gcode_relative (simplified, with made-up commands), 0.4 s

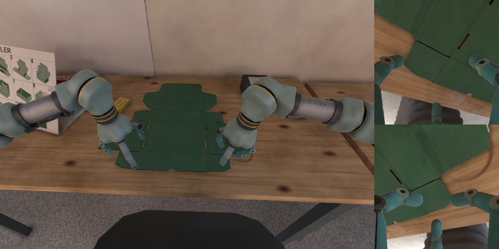R 456 -116 41, 0 21 -98, -87 -49 -10, 47, tips 0 -31 133, 27 16 133, -27 16 133. L 455 204 50, 0 -16 -99, 87 -49 8, 113, tips 0 65 147, 56 -32 147, -56 -32 147. Base. Head 2 45. Camera 108 3 523, 71 2 -70, 3 -100 0

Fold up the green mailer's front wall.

T1 G91 G1 X-0.1 Y0.3 Z-1.7 A0.0 B0.0 C0.0 S47.5
T2 G91 G1 X0.0 Y0.0 Z0.0 A0.0 B0.0 C0.0 S113.6
